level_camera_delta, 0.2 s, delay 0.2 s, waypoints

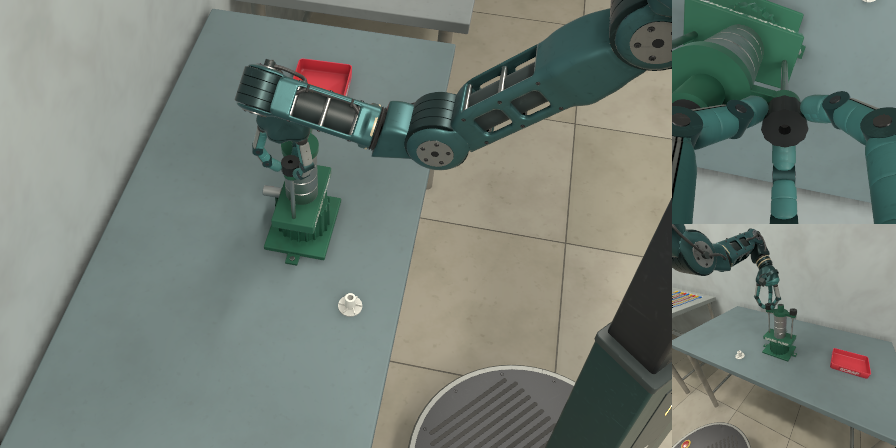R -78 1112 984, 0 100 0, -42 0 -91, 28, tips 0 -22 152, 19 11 152, -19 11 152. Base. Camera 1363, 0 79 61, 100 0 0

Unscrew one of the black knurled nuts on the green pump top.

R501499500499402500482t500529483i463479471m536479471 B500500500
